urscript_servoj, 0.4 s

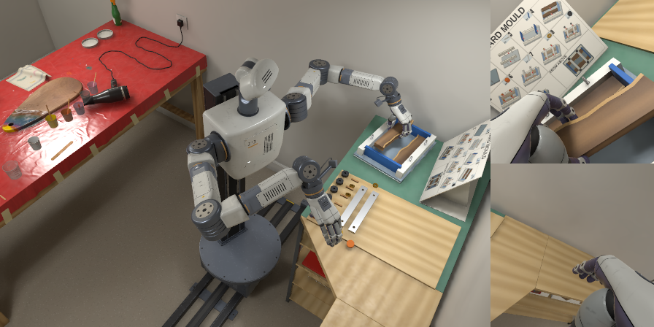R joints 103 30 -74 104 -110 97 -110, 551 -73 1160, 0 0 -100, 100 0 0, 96, tips 15 -12 123, 21 106 124, 4 106 125, -13 107 122, -28 104 102. L joints 105 123 -100 97 96 -59 -22, 296 675 957, 1 0 -100, -99 -12 -1, 48, tips 15 -14 124, 24 -75 125, 6 -80 125, -10 -43 56, -22 -42 50. Torso joints 678. Base. Camera 994 -742 2296, -53 41 -74, 61 80 1
servoj([1.7904, 0.5289, -1.2971, 1.8158, -1.9153, 1.7014, -1.9278]) # right
rq_move(0) # right
set_thumb([0.015, -0.012, 0.123]) # right
set_index([0.021, 0.106, 0.124]) # right
set_middle([0.004, 0.106, 0.125]) # right
set_ring([-0.013, 0.107, 0.122]) # right
set_little([-0.028, 0.104, 0.102]) # right
servoj([1.8380, 2.1410, -1.7426, 1.6862, 1.6694, -1.0261, -0.3855]) # left
rq_move(127) # left
set_thumb([0.015, -0.014, 0.124]) # left
set_index([0.024, -0.075, 0.125]) # left
set_middle([0.006, -0.080, 0.125]) # left
set_ring([-0.010, -0.043, 0.056]) # left
set_little([-0.022, -0.042, 0.050]) # left
set_torso([0.678])
set_base([0.000, 0.000, 0.0000])

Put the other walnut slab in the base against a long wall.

servoj([1.7909, 0.5297, -1.2969, 1.8177, -1.9150, 1.7022, -1.9270]) # right
servoj([1.8317, 2.1584, -1.7765, 1.6696, 1.6572, -0.9870, -0.3878]) # left
rq_move(166) # left
set_thumb([0.016, -0.035, 0.121]) # left
set_index([0.023, -0.065, 0.123]) # left
set_middle([0.006, -0.068, 0.123]) # left
set_ring([-0.011, -0.043, 0.055]) # left
set_little([-0.021, -0.041, 0.051]) # left
set_base([0.000, 0.000, -0.0004])
